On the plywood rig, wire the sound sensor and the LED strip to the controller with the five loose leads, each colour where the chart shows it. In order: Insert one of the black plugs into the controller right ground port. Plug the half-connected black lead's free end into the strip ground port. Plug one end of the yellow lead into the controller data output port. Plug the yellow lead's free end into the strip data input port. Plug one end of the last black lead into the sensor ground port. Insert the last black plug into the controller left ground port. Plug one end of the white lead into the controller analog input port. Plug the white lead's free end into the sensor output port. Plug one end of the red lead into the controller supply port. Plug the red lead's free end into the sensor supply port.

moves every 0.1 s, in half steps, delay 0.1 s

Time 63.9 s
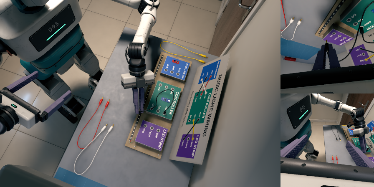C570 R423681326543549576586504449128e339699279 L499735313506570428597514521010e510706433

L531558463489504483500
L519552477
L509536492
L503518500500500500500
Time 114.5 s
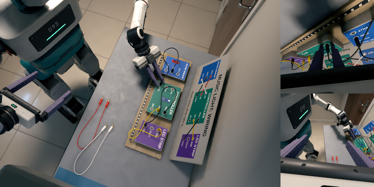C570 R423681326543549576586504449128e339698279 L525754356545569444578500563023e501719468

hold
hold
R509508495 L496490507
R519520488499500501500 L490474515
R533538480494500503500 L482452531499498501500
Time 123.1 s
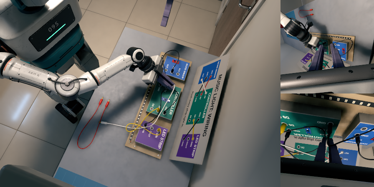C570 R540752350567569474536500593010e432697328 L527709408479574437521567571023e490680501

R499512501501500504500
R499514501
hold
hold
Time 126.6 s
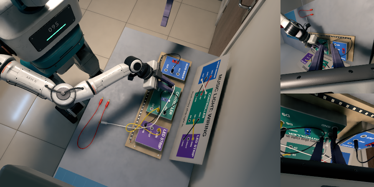C570 R540755350571570488517499599023e428699320 L527709408478574437521567571023e490681501

R477484502501500501500
R456462497
R432444489500500500507
R412438476502500496500
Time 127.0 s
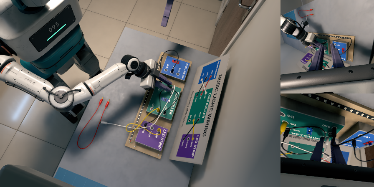C570 R535751351570570489517499599023e426697315 L527709408478574437521567571023e490681501

R398446464502500493500e435486410
R391458451503500500500e426490416
R388472446504500510500e423482424
R390484442505500520500
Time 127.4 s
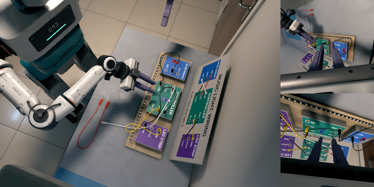C570 R513739343572568490517497599030e412693296 L527709408478574437521567571023e490680501

R392496437506502530500
R397508435507502543500
R401516436508500550500
R411522441510500557500
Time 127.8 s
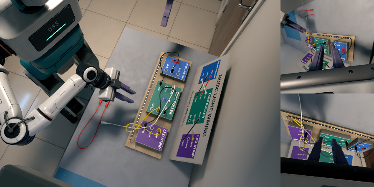C570 R489737330556582493518496598030e396687284 L527709408478574437521567571023e490680501

R421526448511500561500
R433528456511502564500
R442532461509500565500
R452534466509500565500
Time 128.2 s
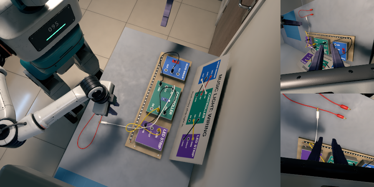C570 R471743319516599500520497598030e395682283 L527709408479574437521567571023e490680501

R458536470509500563500
R463546475507500551500
R467556479503500535500
R478550485501500518500e517510515
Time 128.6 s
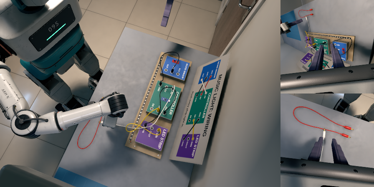C570 R461751312470595508521498598030e407685291 L527709408479574437521567571023e490680501

R492536491
R500516497
R500506500
hold
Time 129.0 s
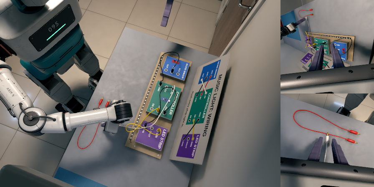C570 R458759310462592509521499598030e410687293 L527709408478574437521567571023e490680501

hold
R497514500500498500500
R496526501499494499500
R496532501499492499500
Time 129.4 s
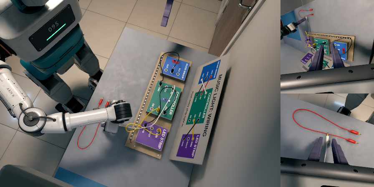C570 R458762310463592508520499598030e410688293 L527709408478574437521567571023e490680501

R496530501500494500500
R497526503
R500518500
R501510499
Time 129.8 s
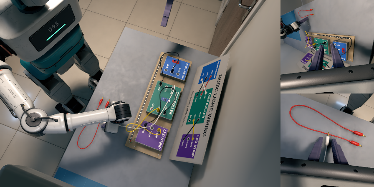C570 R457767311462592507516500599030e409691293 L527709408478574437521567571023e490680501

hold
hold
R500506500499500499470
hold
hold
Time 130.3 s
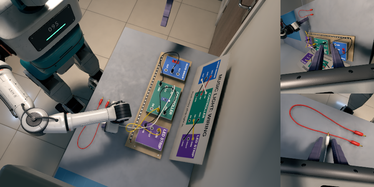C570 R457768311463593506516500599030e410691293 L527709408478574437521567571023e490680501

hold
hold
R499506496500500500500
R499506496
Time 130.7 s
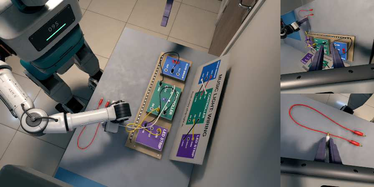C570 R457768311463593506516500599010e410691293 L527709408478574437521567571023e490680501

hold
hold
R499492499
R501474501500500500500
R508446512503498494500
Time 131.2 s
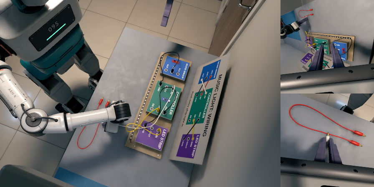C570 R457767311463593506516500599010e409691293 L527709408478574437521567571023e490680501

R516422523506496486500
R524408535512492472500
R533406543515488461500
R541408555515488458500
